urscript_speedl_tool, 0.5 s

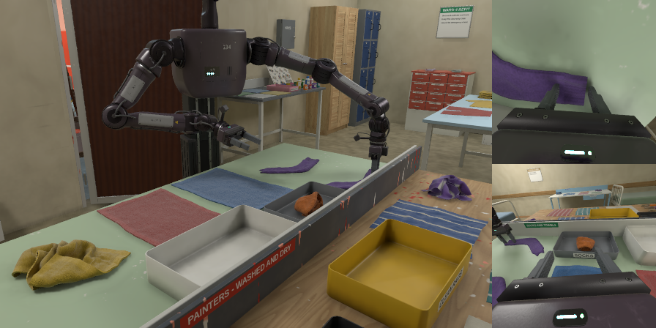R 21 364 1341, 83 27 -48, -50 0 -87, 80. L 564 548 1550, 1 100 -6, 47 5 88, 56. Base. Camera 562, 0 31 95, 100 0 0

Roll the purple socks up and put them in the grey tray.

speedl(in_tool([0.000, -0.001, 0.000, 0.00, 0.00, 0.00]), a=5) # right
rq_move(70) # right
speedl(in_tool([0.000, -0.001, 0.000, 0.02, 0.00, -0.01]), a=5) # left
rq_move(147) # left
set_base([0.000, 0.000, 0.000])
